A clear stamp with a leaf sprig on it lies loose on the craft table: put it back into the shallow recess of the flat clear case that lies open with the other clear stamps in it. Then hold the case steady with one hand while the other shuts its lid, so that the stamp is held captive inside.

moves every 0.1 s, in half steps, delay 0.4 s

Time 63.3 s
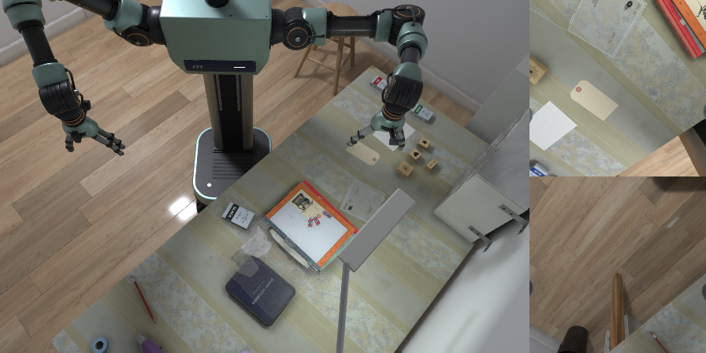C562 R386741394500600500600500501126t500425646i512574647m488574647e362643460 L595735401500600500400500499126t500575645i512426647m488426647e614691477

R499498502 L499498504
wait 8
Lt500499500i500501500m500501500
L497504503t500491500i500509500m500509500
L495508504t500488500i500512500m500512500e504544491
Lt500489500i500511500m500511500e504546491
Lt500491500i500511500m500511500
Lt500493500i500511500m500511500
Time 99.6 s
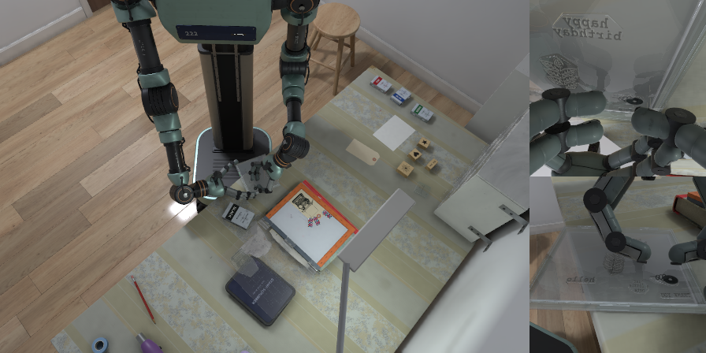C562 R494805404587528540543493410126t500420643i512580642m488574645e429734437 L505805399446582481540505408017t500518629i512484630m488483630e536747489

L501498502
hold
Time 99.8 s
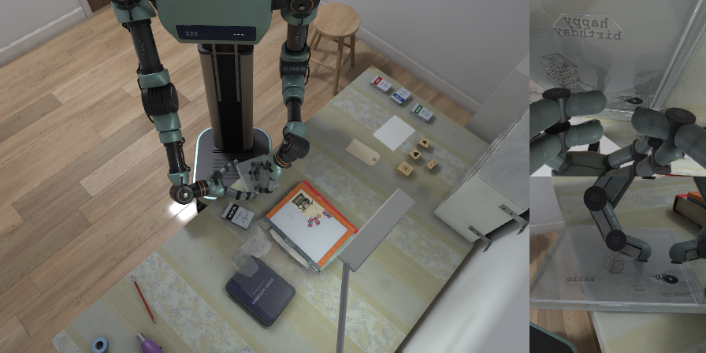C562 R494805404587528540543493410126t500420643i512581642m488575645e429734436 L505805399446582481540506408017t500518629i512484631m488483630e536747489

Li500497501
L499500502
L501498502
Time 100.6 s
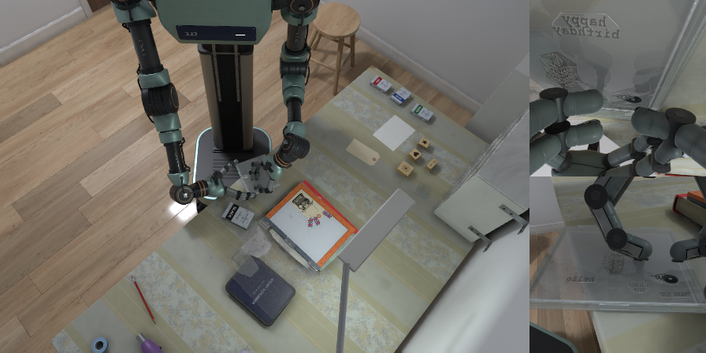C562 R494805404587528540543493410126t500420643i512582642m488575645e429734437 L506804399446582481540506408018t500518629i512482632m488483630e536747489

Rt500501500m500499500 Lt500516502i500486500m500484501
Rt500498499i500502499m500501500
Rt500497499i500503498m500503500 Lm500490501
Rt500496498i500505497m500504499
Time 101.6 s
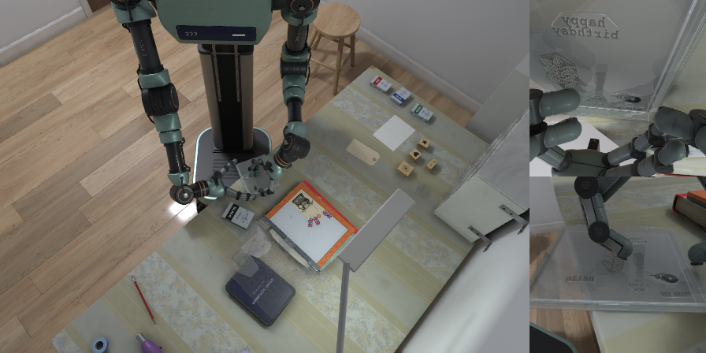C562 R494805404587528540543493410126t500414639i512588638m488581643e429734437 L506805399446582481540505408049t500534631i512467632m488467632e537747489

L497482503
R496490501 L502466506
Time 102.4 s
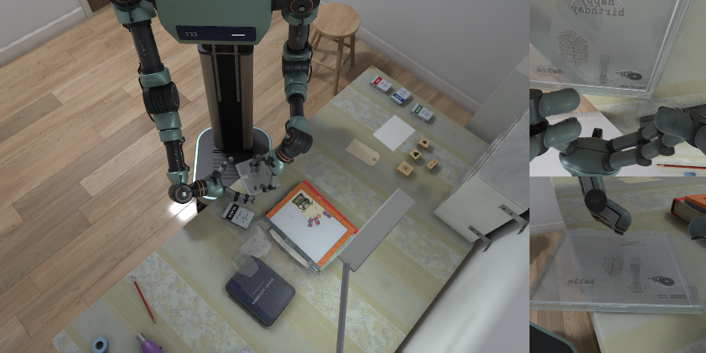C562 R493802403587528540543493410126t500406632i512593634m488593634e429736440 L508796401446582481540505408050t500534631i512467632m488467632e538747491

R484486496 L510482506
L501494504
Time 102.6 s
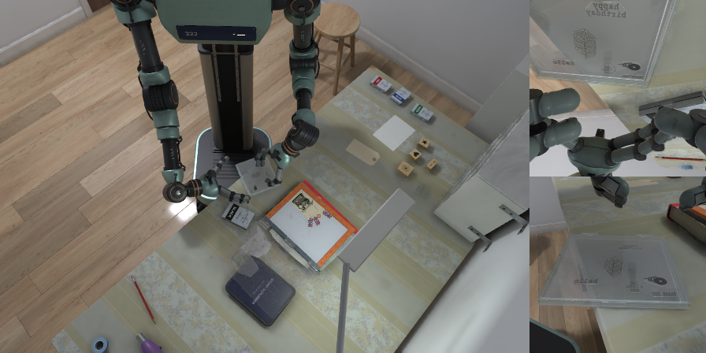C562 R489798401587528540543493410126t500406632i512593634m488593634e428738444 L512789403446582481540505408050t500534631i512467632m488467632e545746493

R499498502
hold
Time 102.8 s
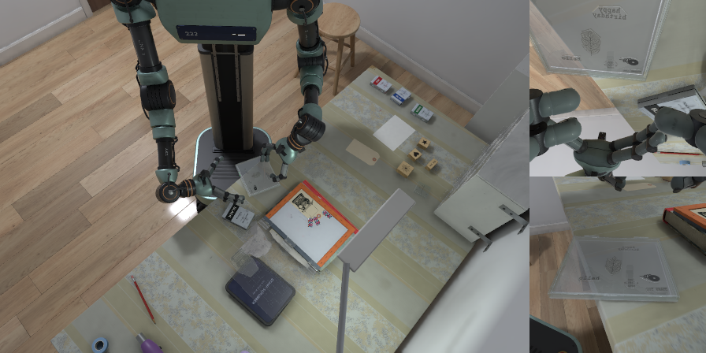C562 R484794399587528540543493410126t500406632i512593634m488593634e425739445 L516784404446582481540505408050t500534631i512467632m488467632e552745494

hold
hold
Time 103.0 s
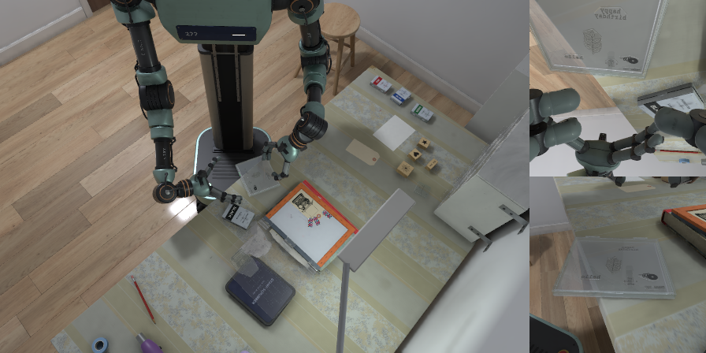C562 R483793398587528540543493410126t500406632i512593634m488593634e424739445 L517783405446582481540505408050t500534631i512467632m488467632e555744495

hold
hold
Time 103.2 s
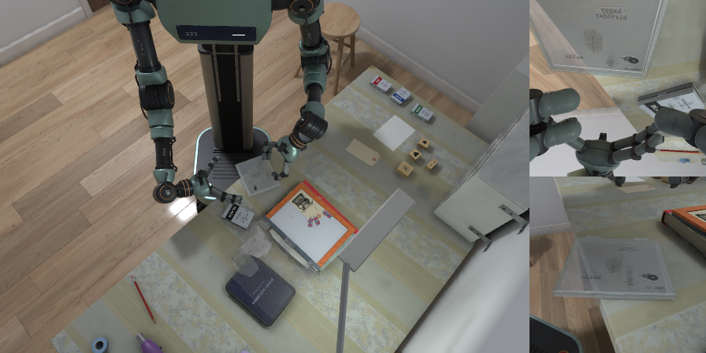C562 R483793398587528540543493410126t500406632i512593634m488593634e424739445 L517783405446582481540505408050t500534631i512467632m488467632e555744495

hold
hold
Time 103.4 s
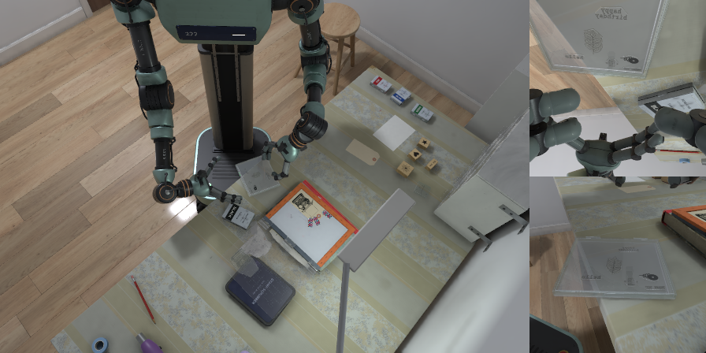C562 R483793398588528540543493410126t500406632i512593634m488593634e424739445 L517783405446582481540505408050t500534631i512467632m488467632e555744495

hold
hold
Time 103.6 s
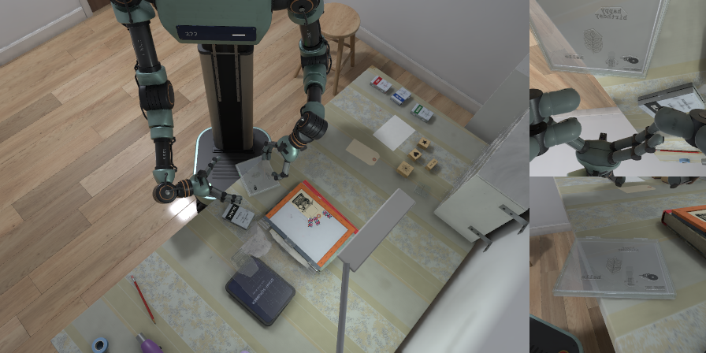C562 R483793398588528540543493410126t500406632i512593634m488593634e424739445 L517783405446582481540505408050t500534631i512467632m488467632e555744495

hold
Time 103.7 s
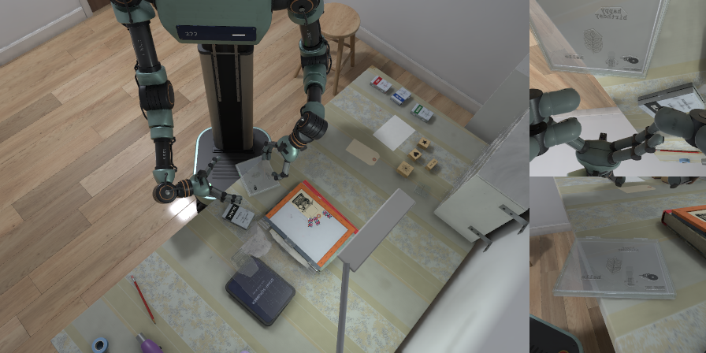C562 R483793398588528540543493410126t500406632i512593634m488593634e424739445 L517783405446582481540505408050t500534631i512467632m488467632e555744495

hold
hold
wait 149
done
